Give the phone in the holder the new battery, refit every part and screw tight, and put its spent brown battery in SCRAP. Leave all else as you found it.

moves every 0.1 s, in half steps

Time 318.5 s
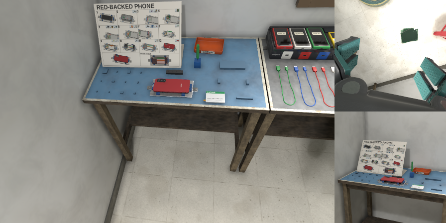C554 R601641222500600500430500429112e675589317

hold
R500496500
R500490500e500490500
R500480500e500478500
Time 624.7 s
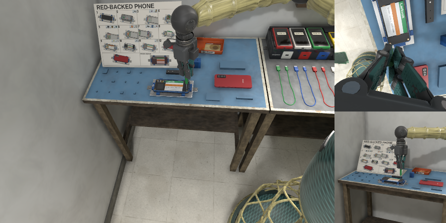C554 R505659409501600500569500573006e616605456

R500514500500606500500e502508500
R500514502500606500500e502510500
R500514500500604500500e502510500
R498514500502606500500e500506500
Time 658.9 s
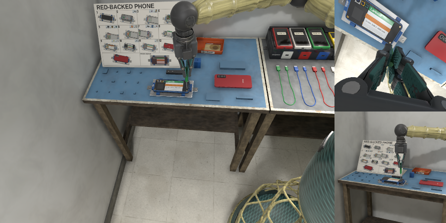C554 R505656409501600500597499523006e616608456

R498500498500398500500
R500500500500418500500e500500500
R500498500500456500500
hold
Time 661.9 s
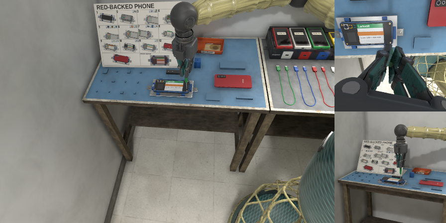C554 R505656409501600500590499456006e615609456

R500500500
hold
hold
R493500511500478500500
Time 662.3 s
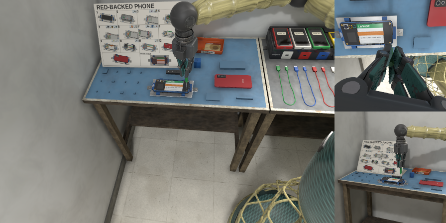C554 R505656409501600500590499456006e615609456

R487500527500452500500e500504500
R482502541500430500500e500504500
R480504548500418500500e500502500
R475502550500414500500e498494500
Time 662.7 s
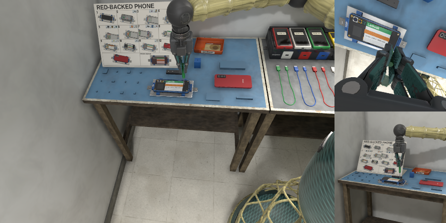C554 R501656417501600500600499502006e615609456

R475502550500410500500e492496497
R475502550500410500500e492500497
R477504552500410502500
R477506550500410502500
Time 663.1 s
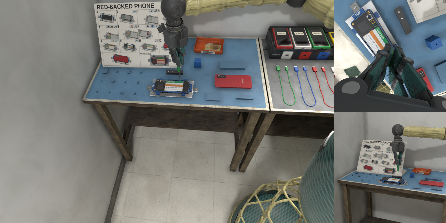C554 R496658428501600499578500563006e613608455

R475500550500410500500e490496497
R475500550500410500500e488496497
R477502550500410500500e486498495
R477500550500412500500e486498495
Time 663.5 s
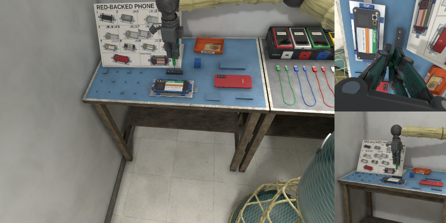C554 R492658438501600499530500595006e610608454

R482506539500432502500
R490516521502458502500
R495510510502480500500
hold
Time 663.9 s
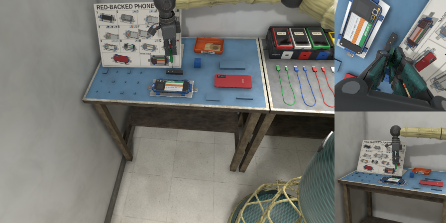C554 R489660445501600500487500599006e609607454

R500498498500498500500
R500498498
hold
R500502500
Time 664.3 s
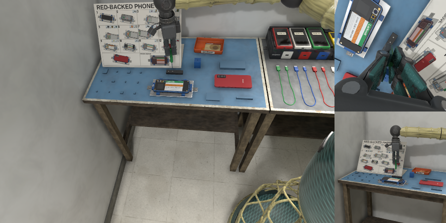C554 R489660446501600500486500599006e609607454

R498508498
R496516498
R498516498
R500514498
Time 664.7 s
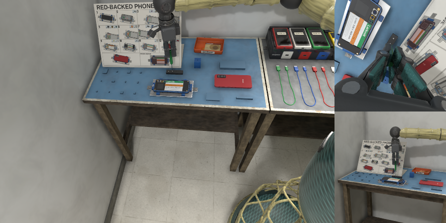C554 R488662445501600500486500599006e608608454

R500504498
hold
R498494500
R500484500
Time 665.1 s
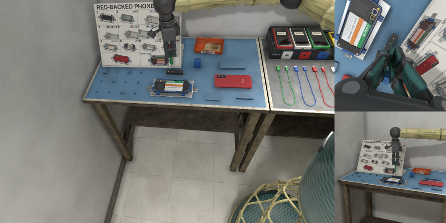C554 R488662445501600500486500599006e608608454

R500478498500484500500
R500476498500464500500
R496472496500438500500e496492500
R493468489500416500500e492490497
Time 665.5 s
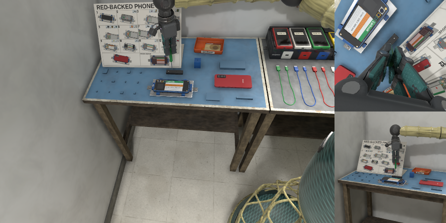C554 R488657445500600500461500592006e608606454

R486478475498402500500e484490495
R475488462498396500500
R472504453500392498500
R470498455500390500500
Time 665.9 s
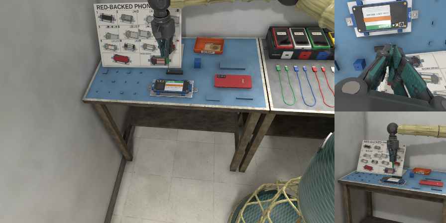C554 R484655438501600500408501540006e603604452

R472500455500392500500
R472500453498392502500
R472500453498392500500
R472502455500392500500
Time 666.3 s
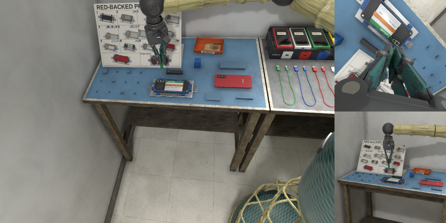C554 R478655429501600499408500462006e596602449

R472500455500392500500
R472500455498392500500
R474500455498396500500
R476500458500402502500
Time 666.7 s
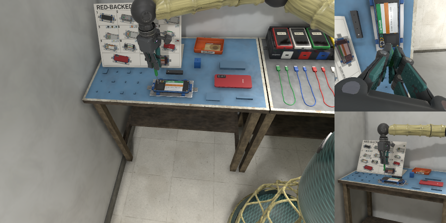C554 R472655419501600499462500407006e589601445

R481504468500426502500
R488508481500452500500
R495508491500476500500
R498504498
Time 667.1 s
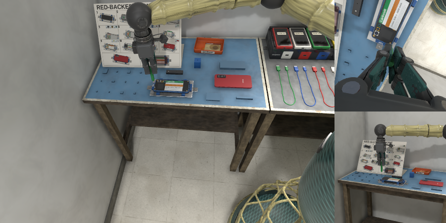C554 R469657414501600500502500400006e586601444

hold
hold
R500504500500500500500
R500508500
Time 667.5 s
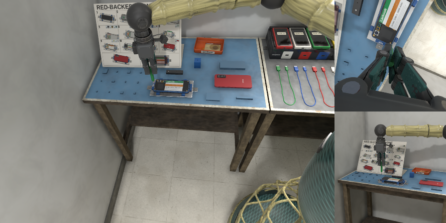C554 R469657414501600500502500400006e586601444

R500508500
R500506500
R500506500
R500506498
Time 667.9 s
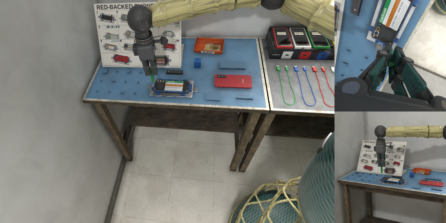C554 R469659414501600500502500400006e586602444

R500504498
hold
hold
R500506500
R500508500500506500500
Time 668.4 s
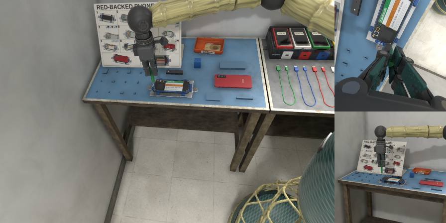C554 R469659414500600500502500400006e586602444

R498512498500542500500
R498514498500582500500
R498514500500602500500e498512500
R500514500500604500500
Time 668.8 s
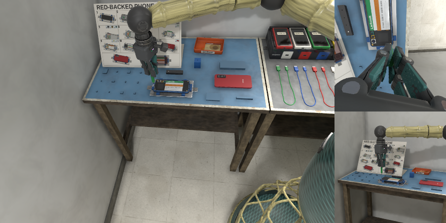C554 R469659414501600500446501416006e585602443

R500514500500604500500
R500514500500606502500
R500514500500606502500
R498514502500606500500e500508500
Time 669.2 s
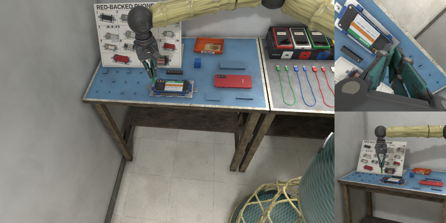C554 R469659414501600500403500477006e586601444

R498514502500606500500e498514500
R498514500500606500500
R500514500502604502500
R500514500502604502500
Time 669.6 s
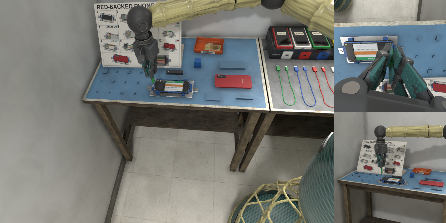C554 R469659414500600500414500551006e585601443

R500514502500606500500e504510502
R498514502500606500500
R500514502502606500500
R500514502502606500500
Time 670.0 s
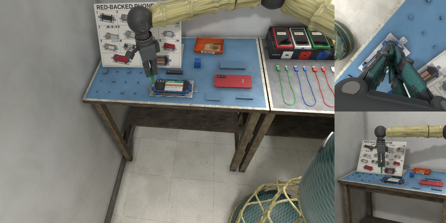C554 R469659414500600499466501594006e585601444

R500514502502606500500e498510500
R500514502500606498500
R500514502500606500500
R502514500502606500500
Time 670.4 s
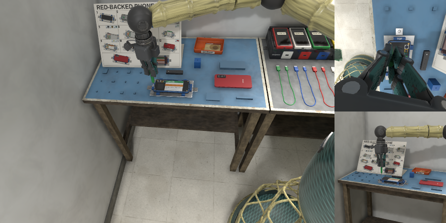C554 R469659414500600499550501587006e586601444

R500514500502606498500
R500514502500606498500e498506498
R500514502500606498500e498510500
R502514500500606498500e500506500
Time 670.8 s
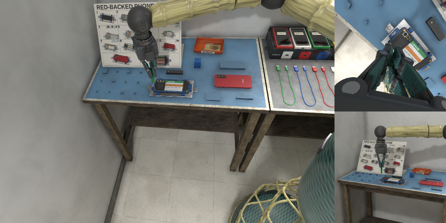C554 R469659414500600500596500527006e585601444

R502514500500606498500e500500500
R502514500500604498500e500504500
R500514500500604498500e500508500
R500508500500586498500
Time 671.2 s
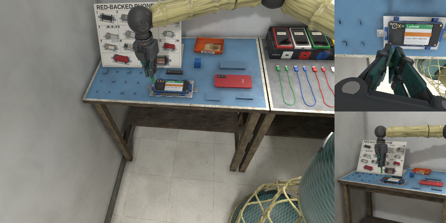C554 R469659414500600500589500454006e586601444

R500498498500546498500
R500490500500496500500
R500490500500444500500
R502494500500410500500
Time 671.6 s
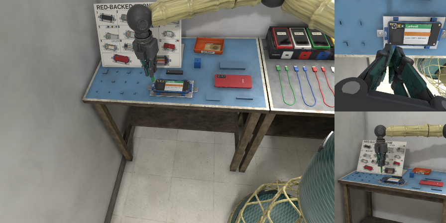C554 R469658414501600500592499461006e586599444

R500500500498398500500e500506500
R500500500498396500500
R500500500500396500500
R500496500500396500500e500504500
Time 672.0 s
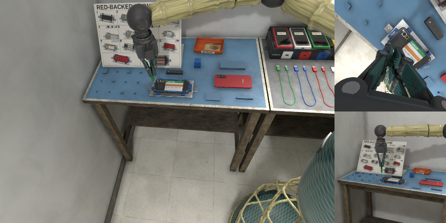C554 R469658415501600500590500544006e586599444

R500500498500396500500
R500502500500396500500
R500500500500396500500
R500498498500396500500e500502500
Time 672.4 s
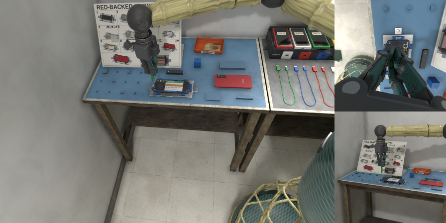C554 R469658414501600500533500594006e586600444

R500500498500396500500
R500502500498396500500
R500500500498396500500e498506500
R500498498500396500500
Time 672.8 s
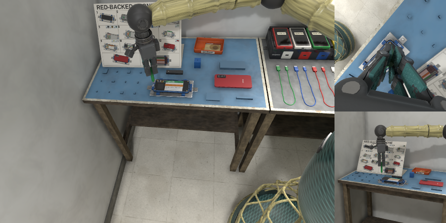C554 R469658414501600499458501591006e586601444

R500500500500396500500
R500498500500396500500e500502500
R500500500500396500500
R500500500500394500500
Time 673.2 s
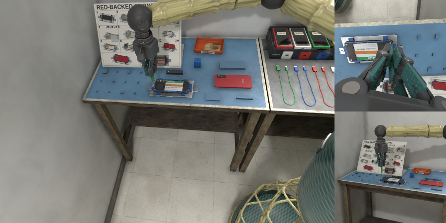C554 R469658414500600500410500545006e586601444

R500498500500396500500e498506500
R500500498500396500500
R500502498500396500500
R500500500500396498500
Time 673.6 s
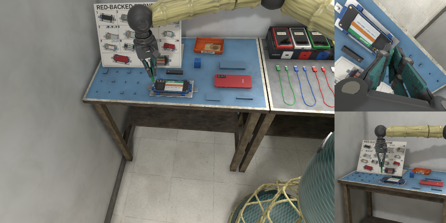C554 R469658414500600500408500460006e586601444

R500496500500396498500e496502498
R500492498498394500500
R500492500498396500500
R500488500500396500500
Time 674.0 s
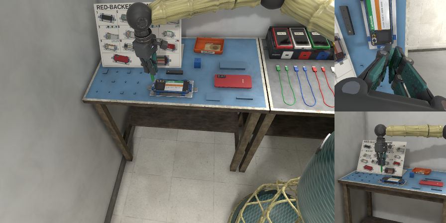C554 R469656415501600499462500407006e586601444

R500492498500398500500e500498500
R500494498500430500500e498502500
hold
hold
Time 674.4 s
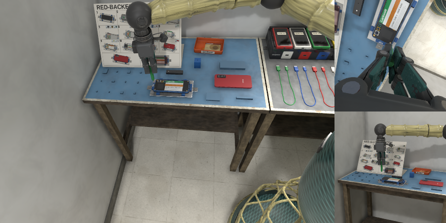C554 R469656414501600500502500400006e586601444

R500500500500500500500
hold
R500500500
R498508498
R498518498
R498524498
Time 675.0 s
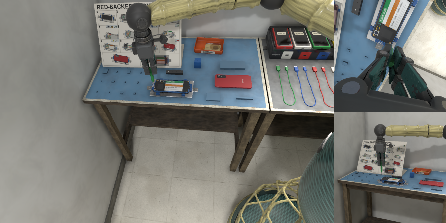C554 R469658414501600500502500400006e585602443

R498524500500502500500
R500516500500534500500
R500514500500576500500
R500514500500598500500e502512502
